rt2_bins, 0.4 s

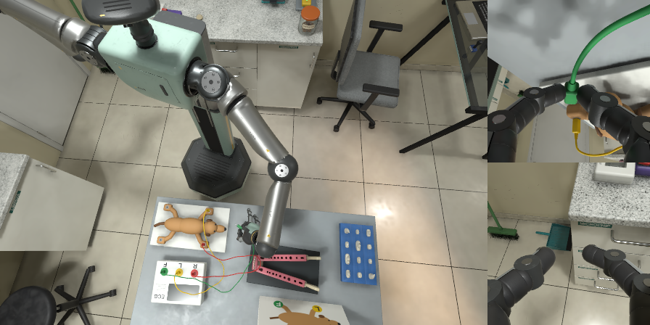R -227 -553 254, -75 -39 -53, -47 88 1, 23, tips 0 -21 145, 23 103 129, 0 19 147, -23 102 129. L 437 446 74, -13 -52 -84, 97 -23 -1, 8, tips 0 16 144, 23 -79 145, 0 -10 146, -23 -84 143. Base. Camera 504 536 1263, -29 -16 -94, -37 93 -4

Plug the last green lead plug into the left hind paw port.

0 128 128 128 128 128 128 209 128 128 128 128 128 128 128 128 128 128 128 128 129 127 140 146 107 108 255 128 128 128 128 129 128 128 128 128 128 131 130 128 128 128
